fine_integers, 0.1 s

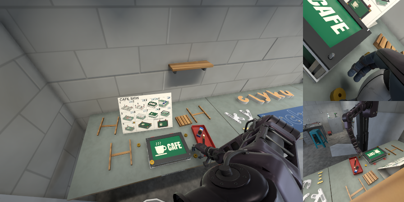R 242 -444 870, 0 1 -100, 100 -9 -1, 38, tips 12 14 104, 20 65 105, 5 65 106, -8 33 55, -18 33 50. Base. Head -28 42. Camera 124 -44 1605, 66 -34 -67, -47 -89 0
24209,-44405,87043,-23124,-21134,-22,3841,1250,1365,10440,2010,6467,10543,525,6466,10565,-799,3348,5507,-1805,3287,5001,0,0,0,-4841,7325

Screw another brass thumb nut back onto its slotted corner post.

24107,-44706,86282,-23184,-21116,7,3824,1260,1382,10520,2008,6481,10544,522,6460,10569,-804,3387,5446,-1789,3288,5011,0,-5,0,-4833,7328
